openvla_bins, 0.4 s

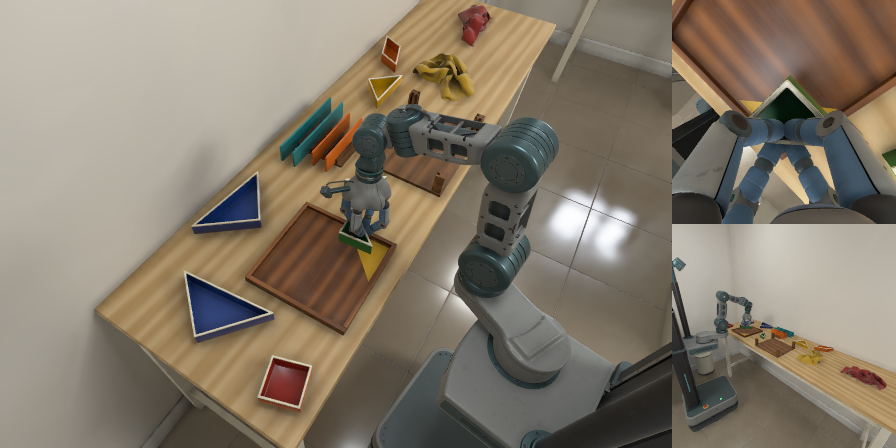R 65 9 1057, -4 71 70, 46 -61 65, 6, tips 0 -12 156, 12 0 156, 0 13 156, -13 0 156. Base. Camera 963, 2 -60 -80

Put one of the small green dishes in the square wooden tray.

111 150 112 125 182 200 0 128 128 128 128 128 128 128 128 128 128 128 128 128 128 128
